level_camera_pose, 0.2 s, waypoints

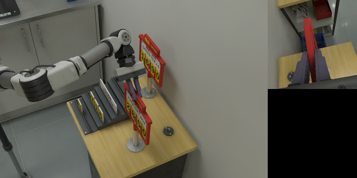R 26 960 860, 29 72 -63, -91 0 -42, 11. Camera 1288, 1 73 68, 100 -1 0
R506740465529572437409500458011

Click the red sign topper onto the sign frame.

R506744465530573438410500457000
